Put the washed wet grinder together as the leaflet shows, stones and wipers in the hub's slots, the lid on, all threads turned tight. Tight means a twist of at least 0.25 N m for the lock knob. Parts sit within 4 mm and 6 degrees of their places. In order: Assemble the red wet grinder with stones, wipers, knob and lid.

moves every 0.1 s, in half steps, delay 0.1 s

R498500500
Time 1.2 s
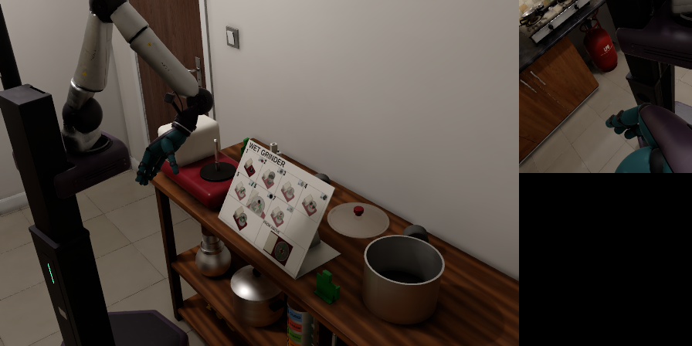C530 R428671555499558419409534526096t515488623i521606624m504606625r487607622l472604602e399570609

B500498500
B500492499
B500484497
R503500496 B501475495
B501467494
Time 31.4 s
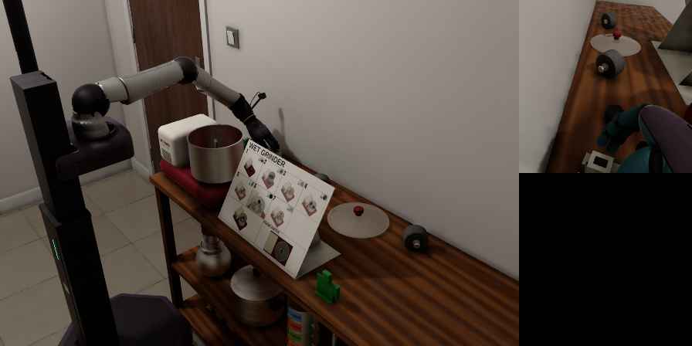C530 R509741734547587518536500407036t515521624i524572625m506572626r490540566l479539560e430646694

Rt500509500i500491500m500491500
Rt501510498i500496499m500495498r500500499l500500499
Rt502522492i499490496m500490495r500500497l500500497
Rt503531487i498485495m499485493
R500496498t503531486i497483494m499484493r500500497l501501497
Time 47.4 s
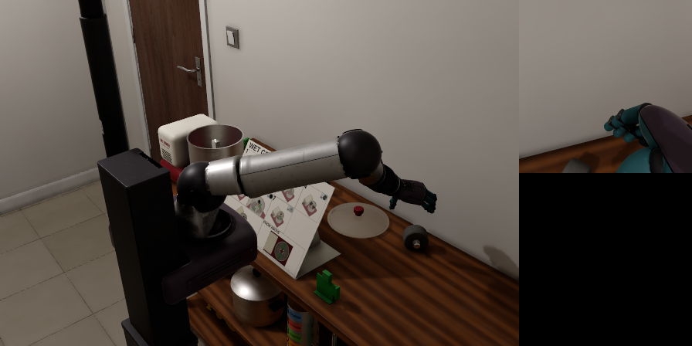C530 R611717578515593534599487491092t515493624i521600625m504601625r487601622l473599605e547623497

R544534534450512530500
R526524522464508522500
hold
R500504502492502504500
R498498498
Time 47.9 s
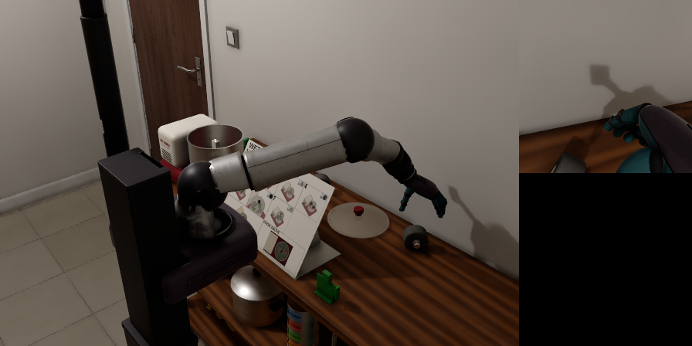C530 R618723583501600508599500486092t515493624i521600625m504601625r487601622l473599605e548629514

hold
hold
R498532500
R498564502
R498588502
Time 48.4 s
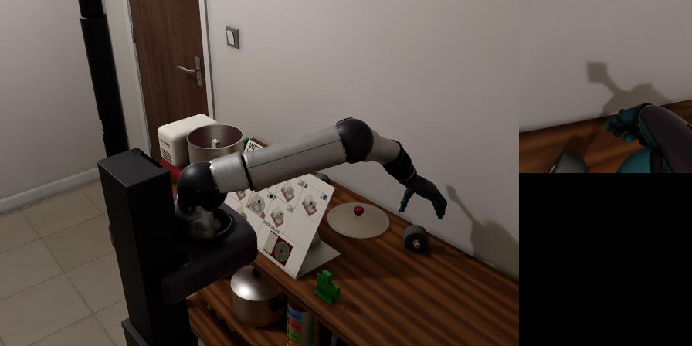C530 R618727583501600507599500486092t515493624i521600625m504601625r487601622l473599605e549632515

R500588504
R498586504
R498584504
R498576502
R498564502
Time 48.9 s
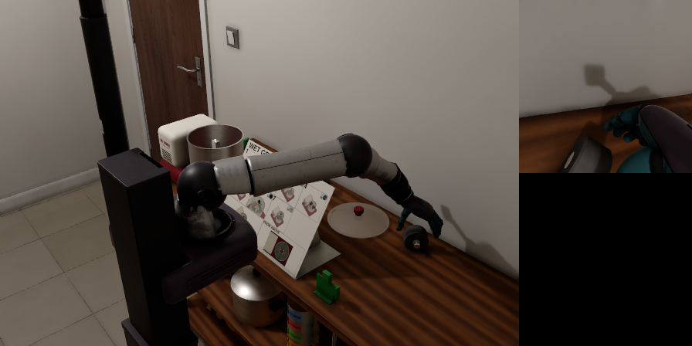C530 R618745584501600507599500486092t515493624i521600625m504601625r487601622l473599605e549644520

R498540502
hold
hold
R498500498
hold
hold
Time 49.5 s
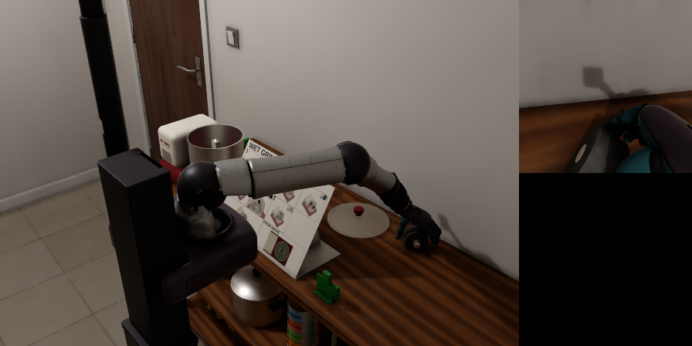C530 R618751584501600507599500485092t515493624i521600625m504601625r487601622l473599605e549648522

hold
hold
R498496498
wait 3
Rt500507500i500494500m500494500r500495500l500495502
Rt500513500i500488500m500488500r500489500
Ri500489500m500489500r500489500l499495502
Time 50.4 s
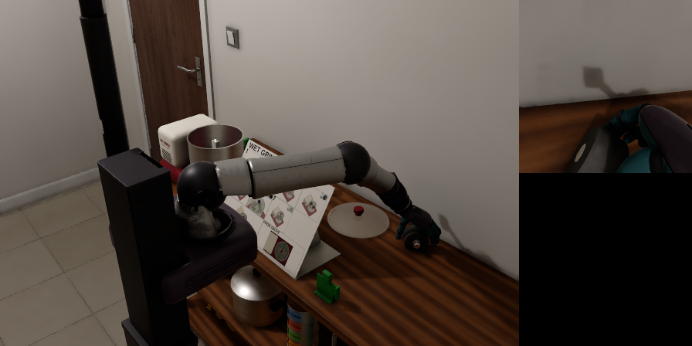C530 R618750584501600507599500485078t515500624i521593626m504594625r487595622l473592608e549648522

Rt500510501i500496500m500497500l499498501
Rt501522500i500491501m500496500r500497500l499499500
Rt502529498i500487500m500494499
R500496498t502530497i500484500m500492499
R500480498t502532496i499481500m500490499
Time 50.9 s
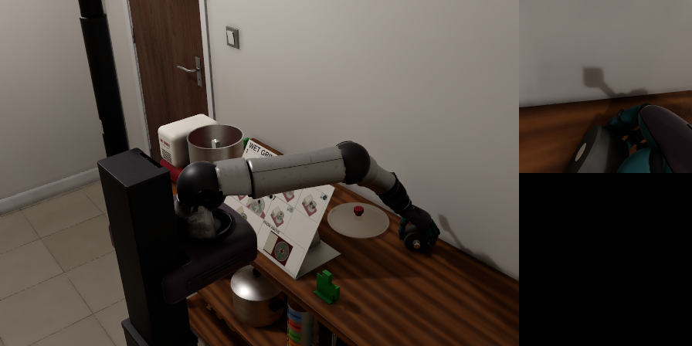C530 R618750584501600507599500486070t515506625i521591626m504591625r488588622l472589609e549648522

R500462498t502531496i499482500m500491499
R500440500t502529497
R498426500i500482500
R498414500
R498404500t501527497i500483500
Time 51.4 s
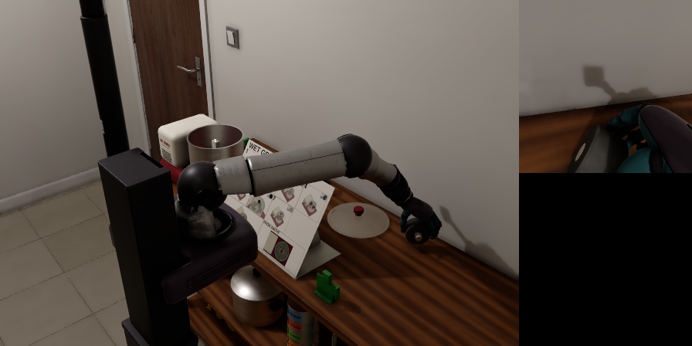C530 R618740584501600507599500485070t515506625i521591626m504592625r488588622l472589609e549640519

R500396498
R498398498
R498424498
R498456500
hold
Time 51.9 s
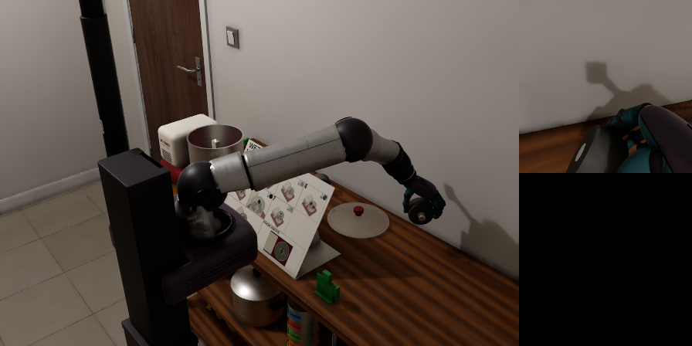C530 R618723584501600507599500485070t515506625i521591626m504592625r488588622l472589609e548629516

hold
hold
B500502500
Rt502527497 B500509500
B500518500
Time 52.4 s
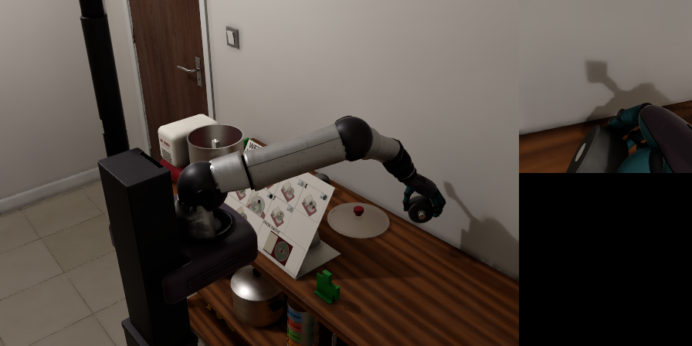C530 R618723585501600507599500485070t515506625i521591626m504592625r488588622l472589609e547629517

B501527500
B501536500
B501545500
B501552500
B501557501
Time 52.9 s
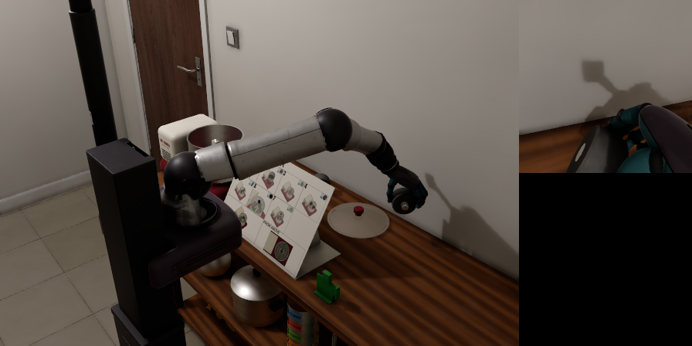C530 R607723599501600507599500485070t515506625i521591626m504592625r488588622l472589609e538629529

B501562501
B501565500
B501568500
B501569500
B501570501
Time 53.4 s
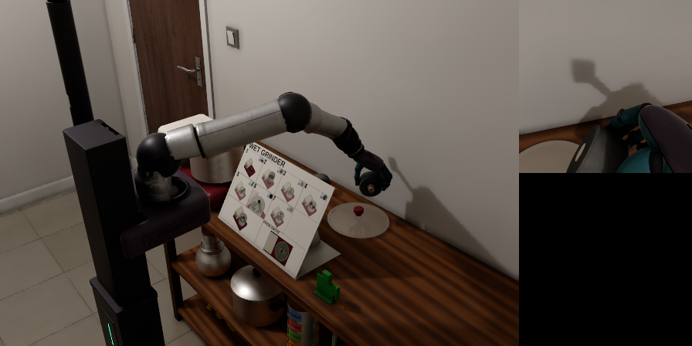C530 R583723630501600507599500486070t515506625i521591626m504592625r488588622l472589609e512629561

B501568501
B501565500
B501561500
B501556500
B501549500
